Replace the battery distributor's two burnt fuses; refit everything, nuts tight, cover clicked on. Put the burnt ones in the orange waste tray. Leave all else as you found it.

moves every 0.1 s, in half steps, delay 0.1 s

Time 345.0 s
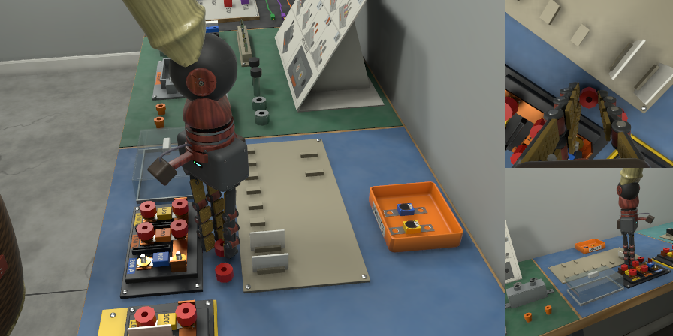C535 R483640404501600500570499428023e427481403

R496452497500498500500
R488434496500484500500
R479432493500466502500
R469452489500446502500
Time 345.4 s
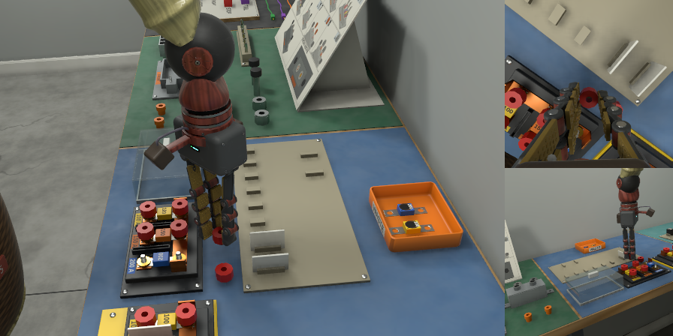C535 R483631404501600500573499432023e421476403

R462478486500430502500
R454496483500416500500
R448498482500406500500
R444498482500402500500
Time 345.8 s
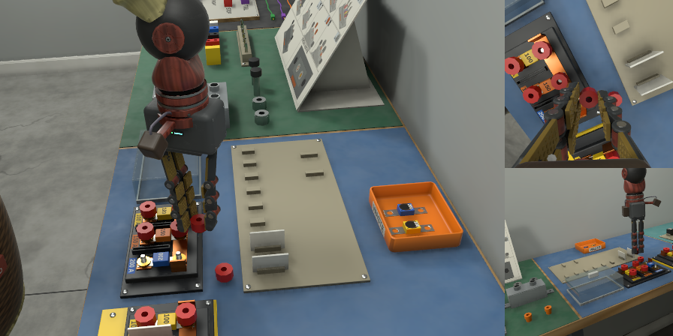C535 R475625402501600500597499476023e414470402

R444498482500402502500
R446500482498402502500
R450500483498406500500
R458500486500420500500
